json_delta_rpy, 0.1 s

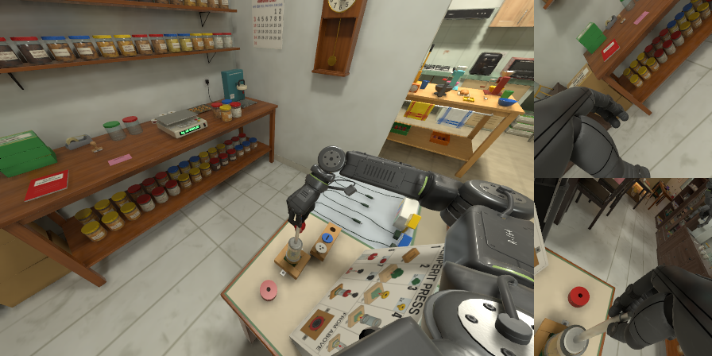R 395 -230 247, 0 2 -100, -27 96 2, 4, tips 12 29 104, 20 45 105, 5 46 106, -8 35 49, -18 34 44. L 365 481 318, 0 0 -100, -91 -41 0, 56, tips 13 -5 105, 20 -73 105, 5 -74 105, -8 -34 55, -18 -33 50. Base. Camera 132 -29 685, 72 -27 -64, -35 -94 0

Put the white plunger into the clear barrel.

{"right": {"position": {"x": 0.2, "y": 0.4, "z": -12.7}, "grip": 0.00}}
